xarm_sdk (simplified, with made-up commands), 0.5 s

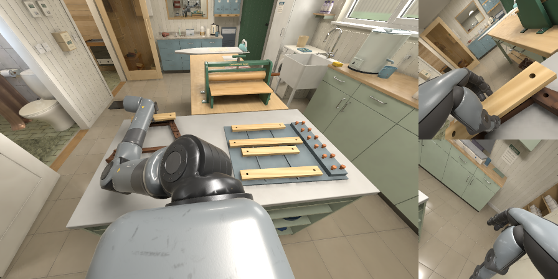R 586 -68 339, 0 0 -100, 100 0 0, 96, tips 17 -13 122, 29 106 123, 6 107 125, -18 107 121. L -193 818 91, 1 22 -98, 1 -98 -22, 40, tips 17 -18 124, 26 -74 125, 6 -74 125, -14 -43 56. Base. Head 83 45. Camera 60 81 586, 9 71 -70, 99 -12 0
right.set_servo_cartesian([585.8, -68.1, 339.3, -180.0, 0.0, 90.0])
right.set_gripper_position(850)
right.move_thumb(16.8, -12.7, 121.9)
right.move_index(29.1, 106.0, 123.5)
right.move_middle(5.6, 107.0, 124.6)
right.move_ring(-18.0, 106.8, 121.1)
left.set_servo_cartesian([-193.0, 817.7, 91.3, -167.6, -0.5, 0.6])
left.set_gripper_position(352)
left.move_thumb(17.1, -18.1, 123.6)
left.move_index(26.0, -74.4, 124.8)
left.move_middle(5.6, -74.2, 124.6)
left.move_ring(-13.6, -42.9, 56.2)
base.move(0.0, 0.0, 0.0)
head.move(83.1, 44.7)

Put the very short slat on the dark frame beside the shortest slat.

right.set_servo_cartesian([585.9, -67.9, 339.2, -180.0, 0.0, 90.0])
left.set_servo_cartesian([-193.1, 809.0, 70.8, -168.3, 0.0, -0.9])
left.set_gripper_position(221)
left.move_thumb(19.4, -36.2, 120.6)
left.move_index(25.1, -65.2, 123.8)
left.move_middle(5.6, -66.0, 122.5)
left.move_ring(-13.4, -42.4, 56.6)
